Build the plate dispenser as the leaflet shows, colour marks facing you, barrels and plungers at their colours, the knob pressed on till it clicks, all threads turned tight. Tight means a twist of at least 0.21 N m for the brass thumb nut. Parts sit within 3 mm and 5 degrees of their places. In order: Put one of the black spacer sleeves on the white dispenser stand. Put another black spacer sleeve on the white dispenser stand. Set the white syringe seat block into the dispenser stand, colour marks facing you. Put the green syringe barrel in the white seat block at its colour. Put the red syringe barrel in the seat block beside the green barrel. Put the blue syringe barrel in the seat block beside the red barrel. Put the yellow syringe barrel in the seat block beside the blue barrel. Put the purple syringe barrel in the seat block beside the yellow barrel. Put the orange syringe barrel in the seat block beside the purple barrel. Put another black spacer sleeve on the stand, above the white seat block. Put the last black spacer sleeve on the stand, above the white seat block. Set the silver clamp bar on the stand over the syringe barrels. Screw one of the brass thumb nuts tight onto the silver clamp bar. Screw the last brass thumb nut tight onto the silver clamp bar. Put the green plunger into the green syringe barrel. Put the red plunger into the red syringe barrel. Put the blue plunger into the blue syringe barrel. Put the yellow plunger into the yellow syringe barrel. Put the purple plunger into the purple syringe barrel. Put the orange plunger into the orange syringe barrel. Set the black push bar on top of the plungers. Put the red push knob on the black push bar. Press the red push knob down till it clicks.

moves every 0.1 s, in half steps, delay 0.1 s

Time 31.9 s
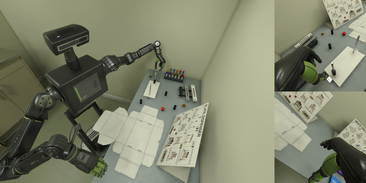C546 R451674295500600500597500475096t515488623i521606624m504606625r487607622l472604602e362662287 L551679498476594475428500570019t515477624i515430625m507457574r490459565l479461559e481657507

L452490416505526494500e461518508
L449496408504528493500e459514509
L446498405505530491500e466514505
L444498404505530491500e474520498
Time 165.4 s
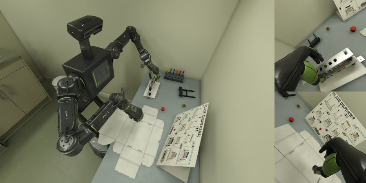C546 R501680364499600500599501489027t515517624i515576625m506543574r490540566l479539559e431639305 L542684472500600500406500535036t515479624i524428625m506428625r490459559l478460553e488614548

L539476465500512500500r500501505l500500503
L557502452500514500500l500500503
L569526444500516500500i500499500r500500502l500500502
L576538439499516499500r500500502
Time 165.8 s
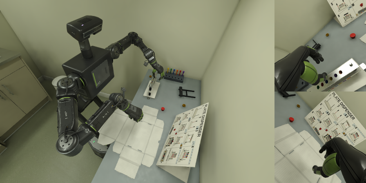C546 R501680364499600500599501489027t515517624i515576625m506543574r490540566l479539559e431639305 L554682462499600500411499545035t515479624i524428625m506427625r490460564l478460558e498640542

L576542434500518497500l501501502
L574540432501518499500
L575540435500518497500
L576542437500518497500
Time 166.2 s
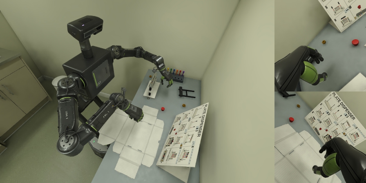C546 R501680364499600500599501489027t515517624i515576625m506543574r490540566l479539559e431639305 L570691450499600500417499556036t515478624i524427625m506427625r490460566l479461559e509659524

L578542438500518497500
L579542436500516497500
L579542436500516497500
L576540439500518497500
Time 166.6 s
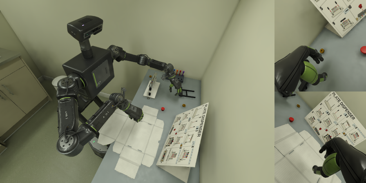C546 R501680364499600500599501489027t515517624i515576625m506543574r490540566l479539559e431639305 L587701436499600500425499567036t515478624i524427625m506427625r490460566l479461559e518665503

L574538445498516496500
L570534450498514496500
L553524462500510497500
L536516476500506497500
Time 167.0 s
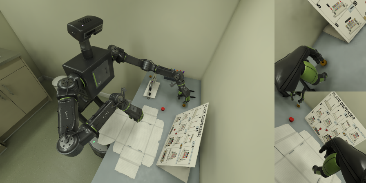C546 R501680364499600500599501489027t515517624i515576625m506543574r490540566l479539559e431639305 L603709423499600499434500576036t515478624i524427625m506427625r490460566l479461559e525661481

L519506491
hold
L499498504500500497500
L497498503
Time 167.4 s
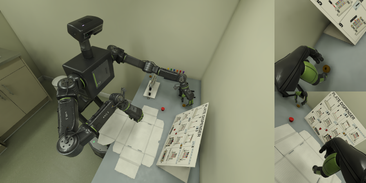C546 R501680364500600500599501489027t515517624i515576625m506543574r490540566l479539559e431639305 L606711421500600499436500577036t515478624i524427625m506427625r490460566l479461559e526659477

L499498501
L499506501
L497516500
L496524502
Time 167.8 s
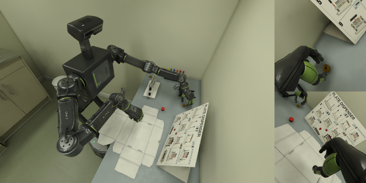C546 R501680364499600500599501489027t515517624i515576625m506543574r490540566l479539559e431639305 L606713421500600499436501577036t515478624i524427625m506427625r490460566l479461559e526660476

L496528502t500496500i500504500m500505500
L496522502
L499512501t500496500i500504500m500505500
L497504500t500496500i500504500m500505500
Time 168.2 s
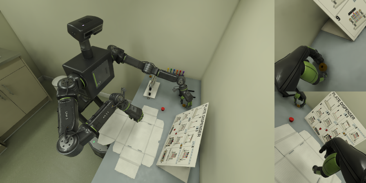C546 R501680364499600500599501489027t515517624i515576625m506543574r490540566l479539559e431639305 L606718421500600499436501577028t515475624i524431625m506432625r490460566l479461559e525661474

L497498500i500504500m500505500
L497498500501500499500t500497500i500504500m500505500
Lt500501500i500504500m500501500
Li500505500m500499500
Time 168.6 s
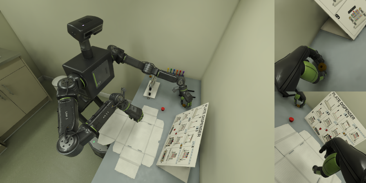C546 R501680364499600500599501489027t515517624i515576625m506543574r490540566l479539559e431639305 L606719421501600500436501577022t515473624i524435625m506436626r490460566l479461559e525661474

L496496502i500505500
L494484503t500496499i500500499m500502499
L490468505500498500500t501490498i499501499m500505498r500499498l500500498
L475452513i499502499r500500497
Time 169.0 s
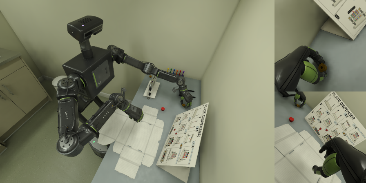C546 R501680364499600500599501489027t515517624i515576625m506543574r490540566l479539559e431639305 L606716421501600500436501576019t515471624i524438625m506437625r490460566l479461559e525662477

L456440522500496500500m500504499l501500497e493508577
L439436529500494500500t500495499i500503499m500503499r500500497e489506590
L428434532499494501500t499501502i500502501m500502502r500500503l500500502
L424440534499494501500m500502502
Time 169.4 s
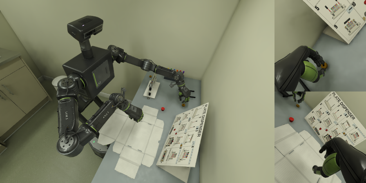C546 R501680364499600500599501489027t515517624i515576625m506543574r490540566l479539559e431639305 L596704426501600500433501574008t516464622i523441624m506441623r490460562l479461556e522663496

L421442534t499501502i500502501m500502502
L443462524500498503500t500497500i500505500m500505500
L475484510500498503500t500495500i500505500m500506500
Lt500495500i500505500m500506500
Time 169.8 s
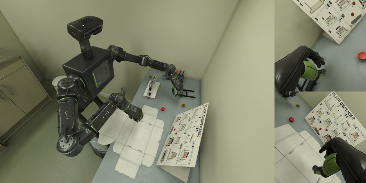C546 R501680364500600500599500489027t515517624i515576625m506543574r490540566l479539559e431639305 L582694432501600499431501572003t515464624i523445626m506446626r490460566l479461559e518663507

L501498499t500496500i500505500
Lt500495500
Lt500497499i500502499m500502499
L500498500t500495498i499502498m500503498r500500499
